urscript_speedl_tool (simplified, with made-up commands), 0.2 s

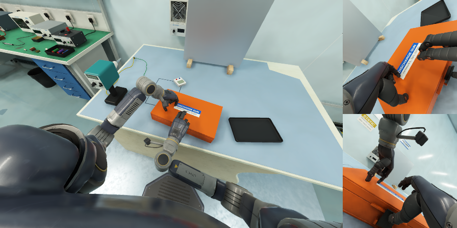R 51 521 323, 33 64 69, 27 -76 59, 79, tips 15 -2 124, 24 92 125, 7 92 126, -10 41 66, -21 39 59. L -3 531 428, 0 100 0, -82 0 -57, 33, tips 15 -14 124, 15 -80 125, 7 -44 74, -10 -40 66, -22 -39 59. Base. Camera 616, 0 82 58, 100 0 0

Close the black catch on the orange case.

right: speedl(in_tool([0.001, 0.029, 0.029, 0.00, 0.00, 0.00]), a=5)
right: rq_move(74)
right: set_thumb([0.000, 0.000, 0.000])
right: set_index([0.000, 0.000, 0.000])
right: set_middle([0.000, 0.000, 0.000])
right: set_ring([0.000, 0.000, 0.000])
right: set_little([0.000, 0.000, 0.000])
left: speedl(in_tool([0.001, 0.001, -0.001, 0.00, 0.00, 0.00]), a=5)
left: rq_move(164)
left: set_thumb([0.000, 0.000, 0.000])
left: set_index([0.000, 0.000, 0.000])
left: set_middle([0.000, 0.000, 0.000])
left: set_ring([0.000, 0.000, 0.000])
left: set_little([0.000, 0.000, 0.000])
set_base([0.000, 0.000, 0.00])
